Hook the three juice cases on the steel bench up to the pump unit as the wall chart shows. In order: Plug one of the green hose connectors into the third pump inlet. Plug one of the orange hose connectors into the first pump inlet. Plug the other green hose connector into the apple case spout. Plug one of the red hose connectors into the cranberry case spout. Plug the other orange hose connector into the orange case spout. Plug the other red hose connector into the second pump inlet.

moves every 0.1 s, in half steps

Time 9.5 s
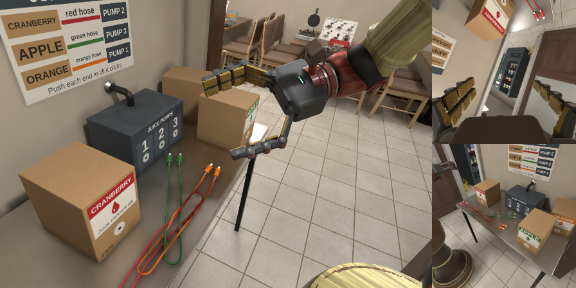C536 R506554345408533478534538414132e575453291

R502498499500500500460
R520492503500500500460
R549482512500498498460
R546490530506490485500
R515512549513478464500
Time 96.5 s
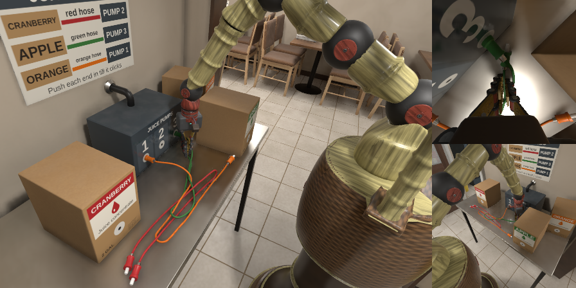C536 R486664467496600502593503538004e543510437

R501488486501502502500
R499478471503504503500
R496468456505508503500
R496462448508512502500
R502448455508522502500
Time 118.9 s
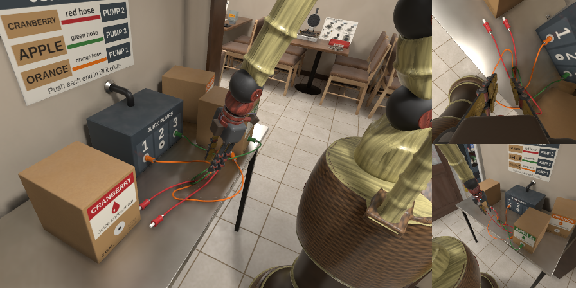C536 R509627406478597512452479585033e572466394

R465516481489484502500
R466516480487486501500
R464518479487486501500
R462518479488484499500
R461518481486484499500
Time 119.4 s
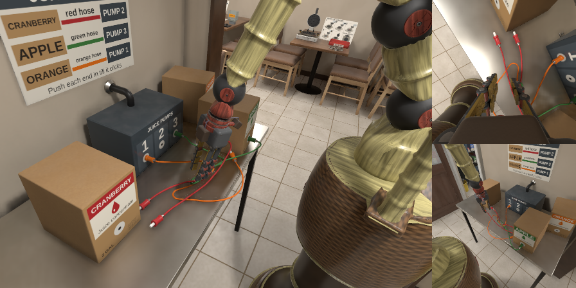C536 R499632400478597499441487580033e563472396

R463518481485486501500
R465520483485486501500
R454524479482482500500
R436536468474474496500
R428546464472472495500
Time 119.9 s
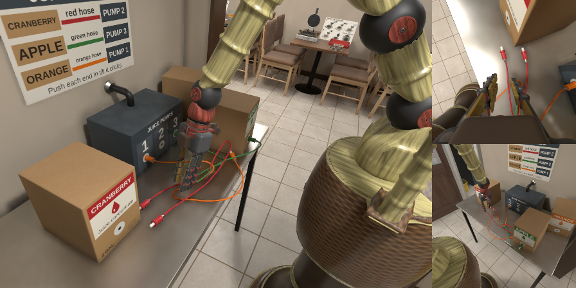C536 R486639394482596480428501569033e551483400

R436548468477478494500
R457544473484486496500
R480542479
R499532487498498501500
R503514495
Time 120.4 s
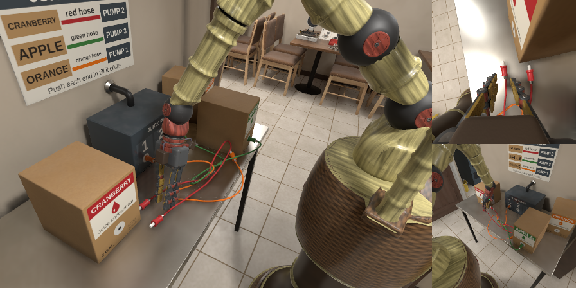C536 R475651387488594467421511560033e539498402

R504500501
hold
hold
hold
R497508493498494501500
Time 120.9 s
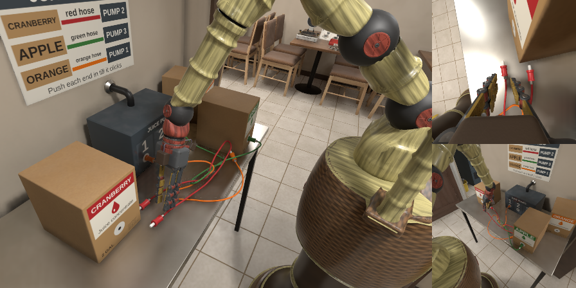C536 R475652387488594467421511560033e539498402

R493518488497488503500
R489524485497486503500
R489522487497488503500
R495522488
R500520490
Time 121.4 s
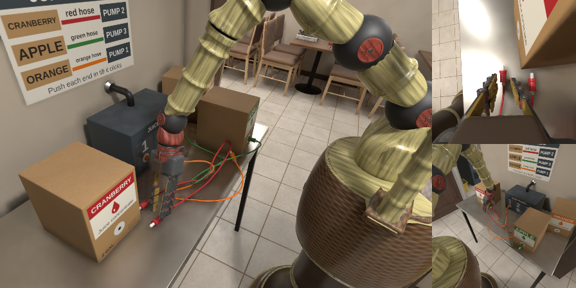C536 R472658384490593464415510551033e535505401

R502520490
R500518492
R501510494500498500500
hold
hold
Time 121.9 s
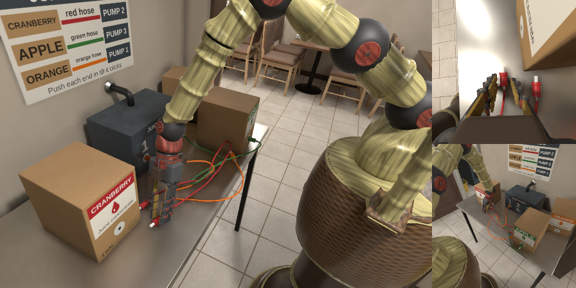C536 R471663382490593464415511551033e533509400

hold
hold
hold
R502500499
R500504498
R501506496
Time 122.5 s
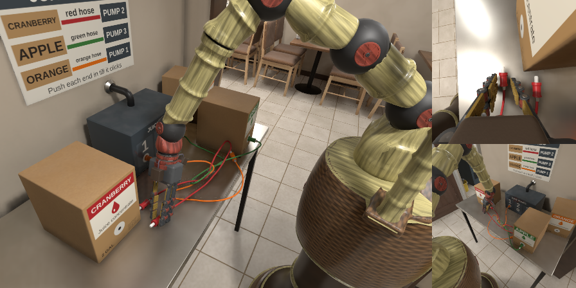C536 R471664382490593464415511551033e532509400

R501504496
R504496501
hold
hold
R502496499
hold
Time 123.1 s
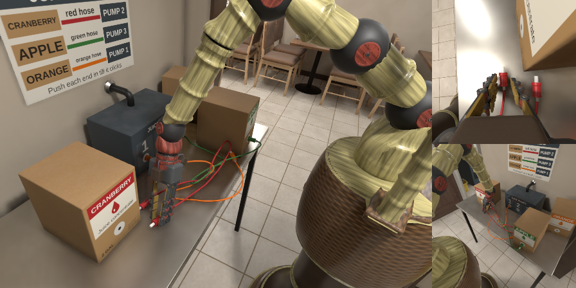C536 R471664382490593464415511551033e532509400

hold
R504496501500500500467
hold
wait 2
R502496499
hold
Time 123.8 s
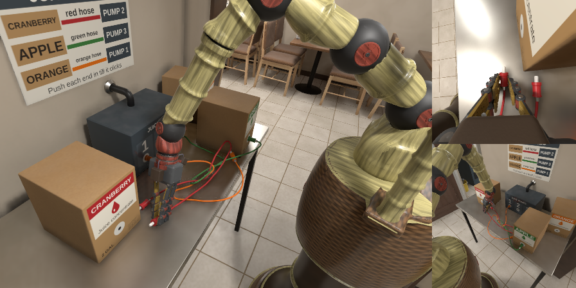C536 R471664382490593464415511551020e532509400

hold
hold
hold
hold
hold
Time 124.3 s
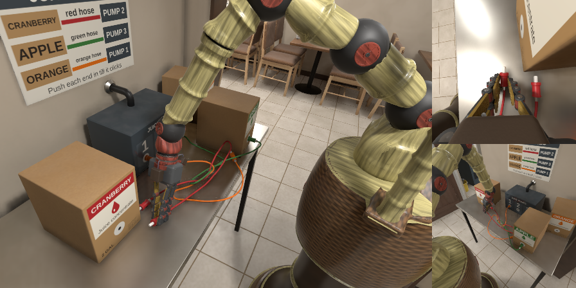C536 R471664381490593464415511551019e532509400

hold
hold
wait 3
R506472510500502502500
R507448512501506502500
R502440492504526501500
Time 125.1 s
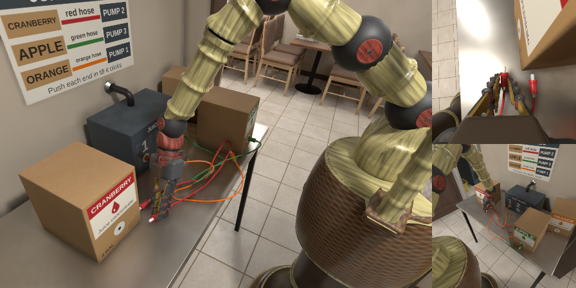C536 R471659383488593464416509553019e535505401

R497454460509546498500
R490466440511558496500
R487472433511560496500
R491478444509554498500
R493480459507546497500
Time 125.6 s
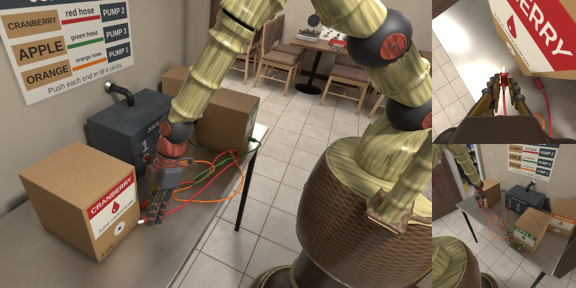C536 R469650369477595481450505586019e541495385

R498484467505540497500
R495484468503540497500
R497488470503540497500
R498490473503540497500
R500492475503542495500
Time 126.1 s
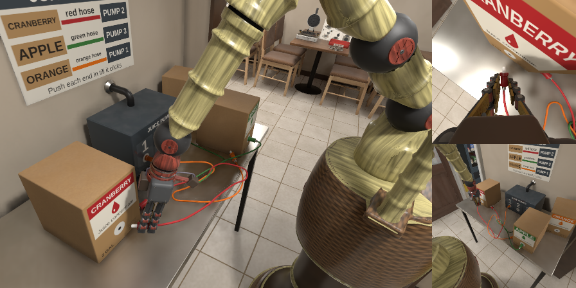C536 R467647361475597493484503599019e543493375

R499494477503548495500
R499494477503552495500
R501498478503552495500
R500500482501550494500
R494508490501542496500
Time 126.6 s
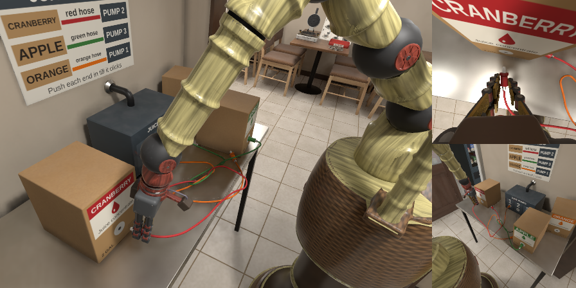C536 R467648355481598505528501596019e542496367

R486514499501530496500
R483520504499516498500
R482520508
R490510506
R500500502
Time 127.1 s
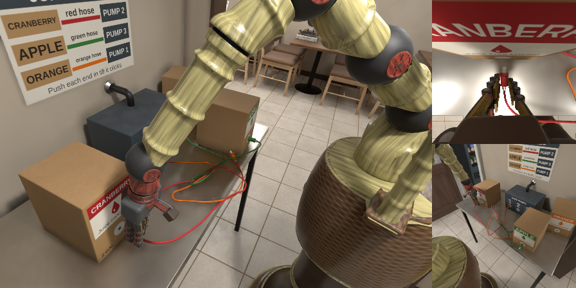C536 R462653356484598507541500591019e538502366

hold
R504496501
hold
hold
hold
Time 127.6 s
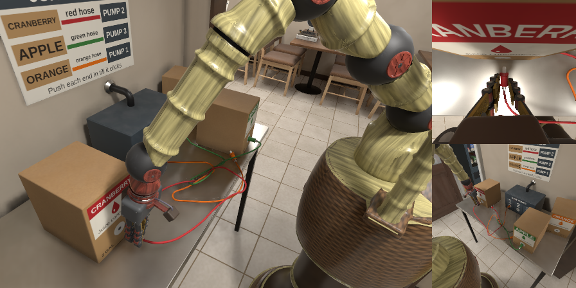C536 R462653356483598507541500591019e538503366

hold
hold
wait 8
R502496500
R498496501500502500500
R496496501
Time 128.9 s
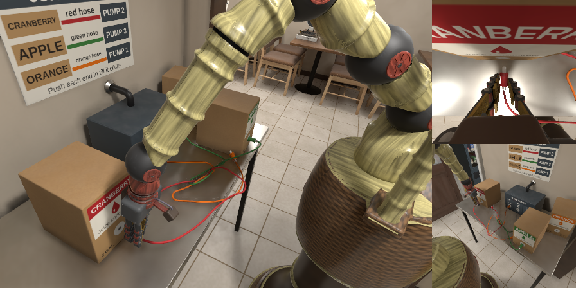C536 R461653356483598507541500591019e538503366

R493494503
R493494503
R493494503500502500500
R496496501
R496496501
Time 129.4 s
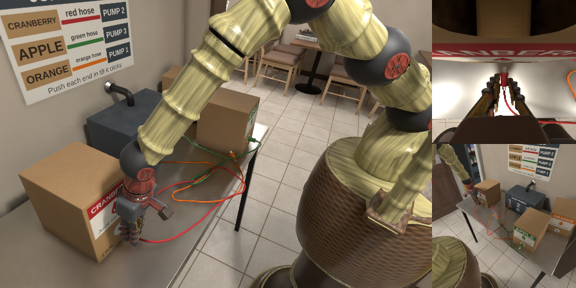C536 R459652357484598507542500591019e537504367

R493496503
R493496504
R495496505
R495496505
R495496505
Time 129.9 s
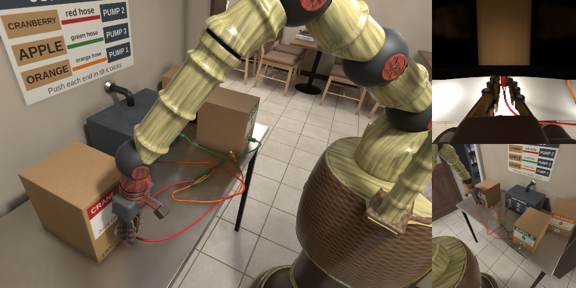C536 R457652358484598507543500591019e536505367

R495496505
R492494506
R490494506
R492494506501502502500
R495494505
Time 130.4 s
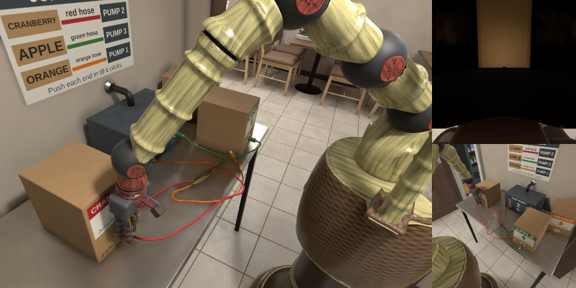C536 R455653358484598507542500591019e535506368

hold
hold
R495492505
R492492506
R490492508
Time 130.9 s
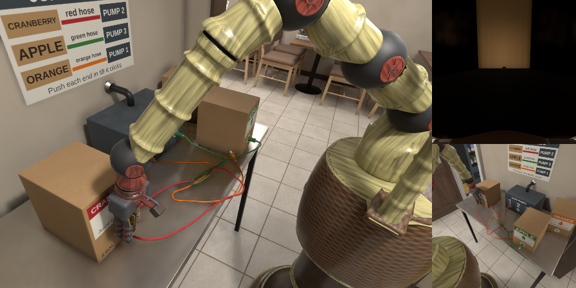C536 R455653358485599507542500591019e535507368

R487492509
R483492510
R481492512
R480492514
R485492511
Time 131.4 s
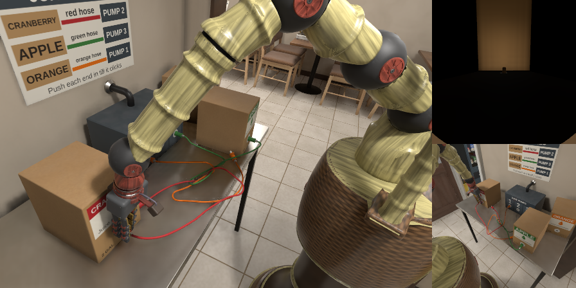C536 R453653359484598508542500591019e534508369

hold
R490492508
R497492503
R504494499
R509494498
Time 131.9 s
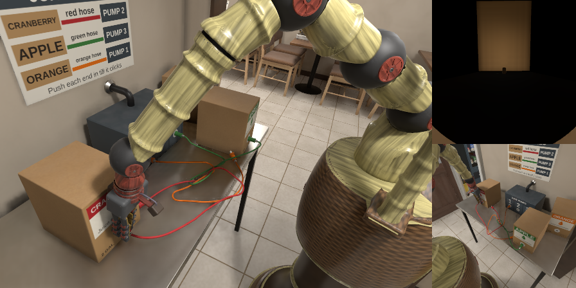C536 R453653360483598508543500590019e535507369

R511494496
R513494497
hold
hold
R506494499
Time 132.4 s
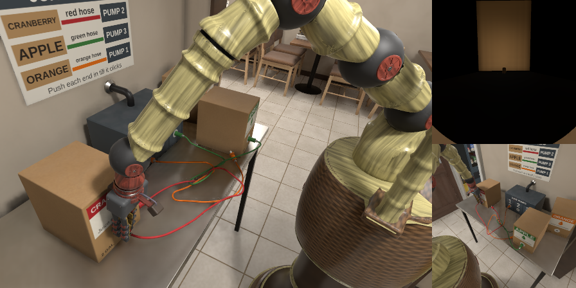C536 R453653360483598508543500590019e535506369

R501494502
R497494503
R497494503
R502494500
R507494497
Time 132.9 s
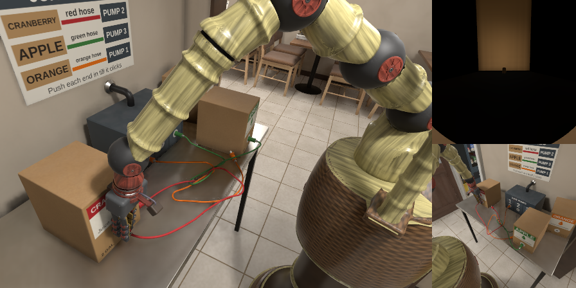C536 R453653360484598508543500590019e535507369

hold
hold
R507496497500500500514
hold
hold
hold
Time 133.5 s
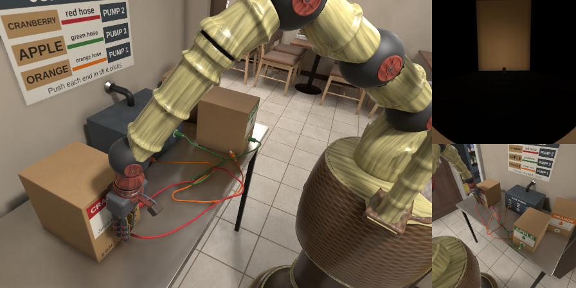C536 R453653360484598508543500590020e535507368

hold
R504496501
hold
hold
R504490501
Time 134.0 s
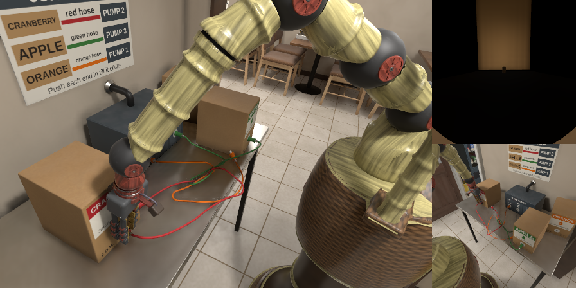C536 R453653359484598508543500590033e535507368

R510462500
R521436505500502500500
R549440534499510498500
R578464568496518493500
R591482592496524493500
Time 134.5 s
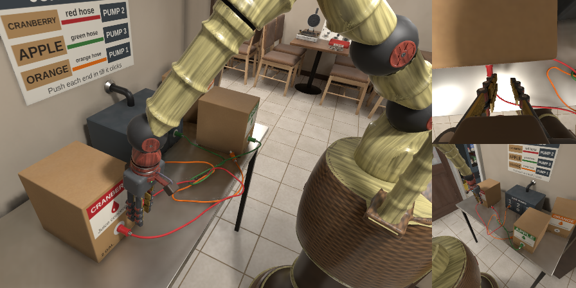C536 R465642369487599507551501586033e542495373

R592486596496526493500
R597490595494526490500
R597490593494526490500
R597490593496524491500
R597490593496524493500
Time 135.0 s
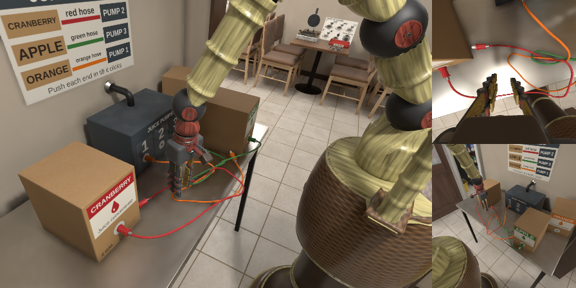C536 R490640394494600504569501573033e550484389

R599492592494526492500
R602492590494526492500
R602492588494524492500
R603494586496524493500
R605498587496524493500
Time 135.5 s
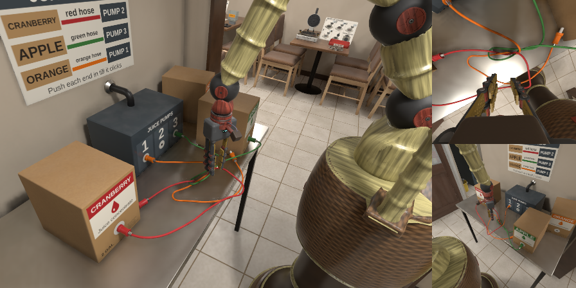C536 R516639418500600498584501555033e560476406

R603502586493524494500
R597512583493524494500
R592518580493522494500
R580522568495520495500
R569522557497518497500
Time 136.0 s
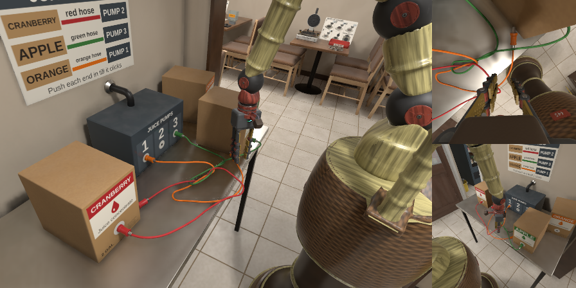C536 R539643439502600491593501537033e569476425

R547532536499512498500
R527538517
R509526504
hold
R502498499
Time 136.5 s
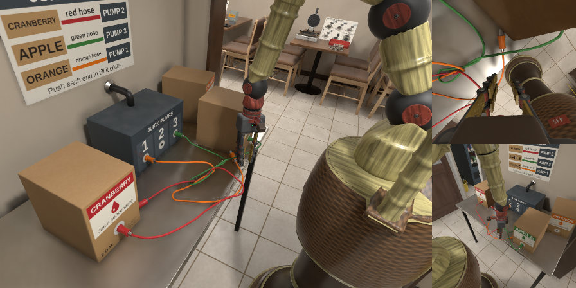C536 R543649442503599490594500533033e567481432

R504498499500500500500
hold
R503500503500500500487
R499508514503502503500
R494520525507502504500
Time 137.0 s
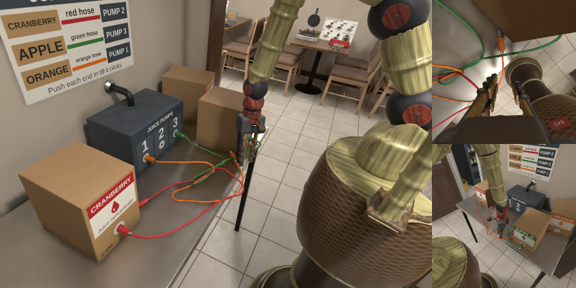C536 R543651444502600492595501532033e567482433

R490526533507502504500
R491524531507502504500
R495522519
R500520508503500503500
R501520502
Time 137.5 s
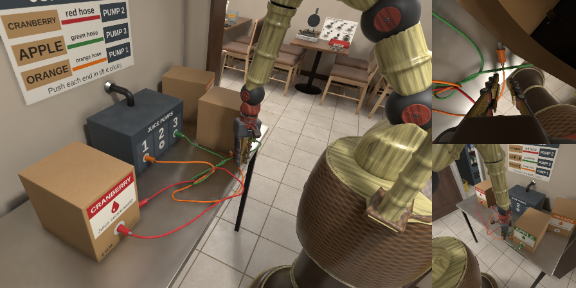C536 R541658450500600496595501532020e563488437

R503518503
R501520504
R501518504
R501510502
hold
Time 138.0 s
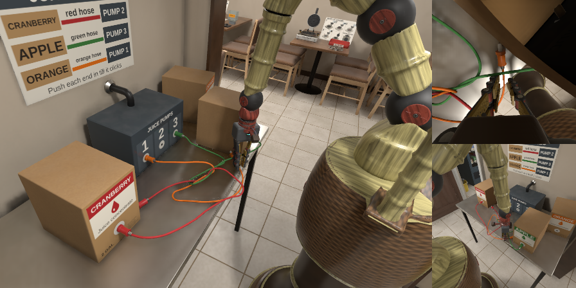C536 R541663451500600496595501532020e561492439

hold
hold
hold
R502500500
R502504500
R502506499
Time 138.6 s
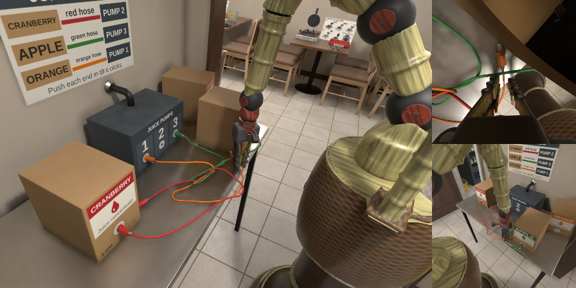C536 R541663450500600496595501532020e560493439

R504506499
R504506499
R504506499
R502506499
R502498500
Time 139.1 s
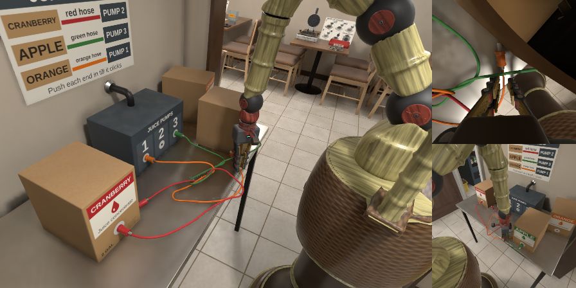C536 R541665450500600496595502532020e559494440

hold
hold
hold
R504498499
hold
R502498499500500500480
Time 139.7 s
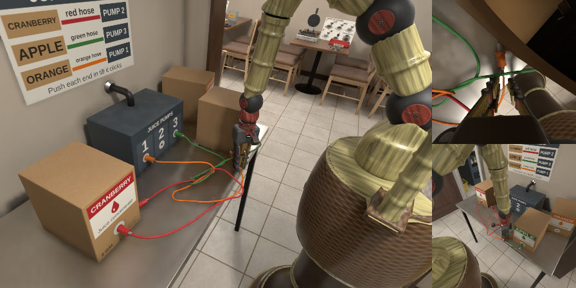C536 R541665450500600496595501532020e560494440

R502500499
hold
hold
hold
hold
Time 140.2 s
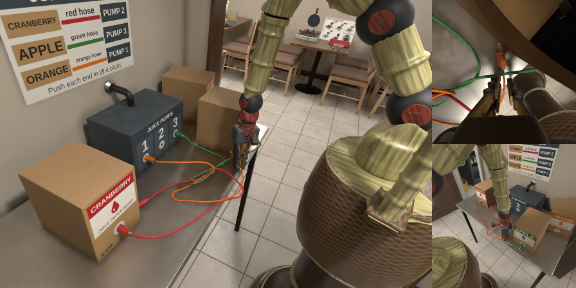C536 R541665450500600496595501532011e559494440

R504500501
hold
hold
hold
hold
hold
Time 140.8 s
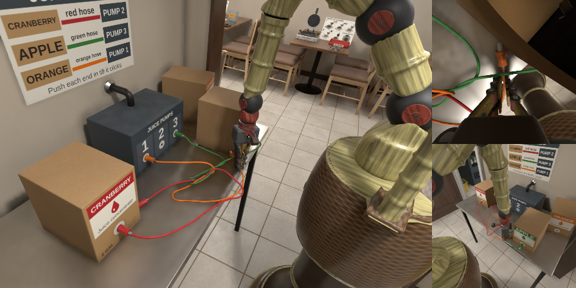C536 R541665450500600496595501532005e559494440

hold
R513492480498498500500
R522488458495498497500
R532486436491496496500
R536484426489492495500
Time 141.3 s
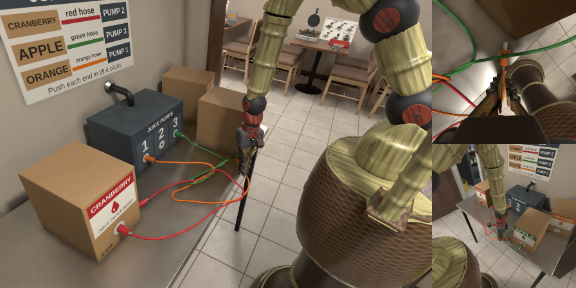C536 R545664440503600492594500534005e560492436

R531466438491486496500
R519442455495478497500
R501422480498472500500
R484416498501470502500
R458432519503466503500
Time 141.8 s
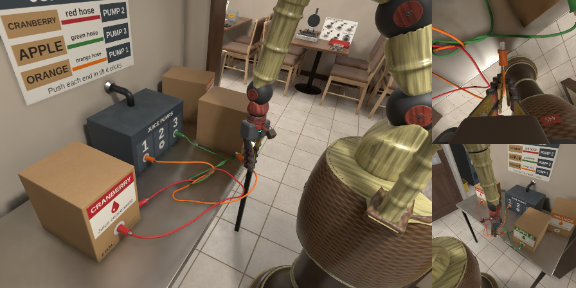C536 R546647433505600492584501554005e567480426

R436452534503464503500
R424468544503462503500
R421472547505462503500
R424474544505464505500
R422478541504468507500
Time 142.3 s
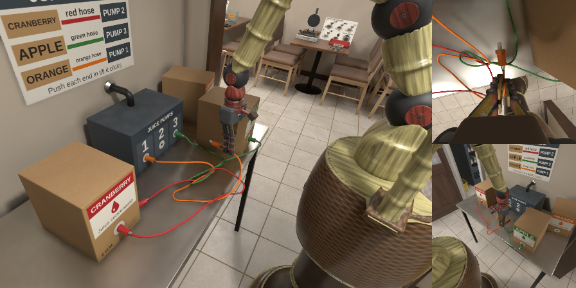C536 R525640444504600497561500579005e566478423

R423494539504474507500
R421510539503480507500
R419520536503484507500
R419522536503486507500
R420522534502486509500
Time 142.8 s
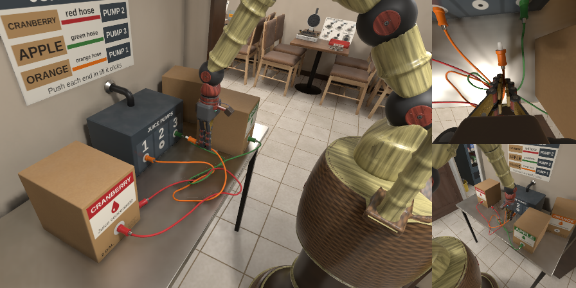C536 R503644454500600499547501588005e557487427

R424524533502488509500
R438538526502490509500
R454552520503492507500
R471560511
R480556508501498504500
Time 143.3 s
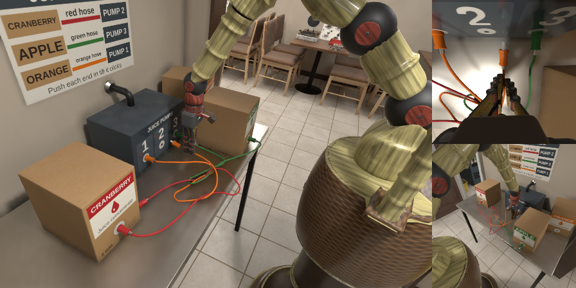C536 R490655459497600500540502591005e547501431

R486546505
R492534506
R497518503501500502500
hold
hold
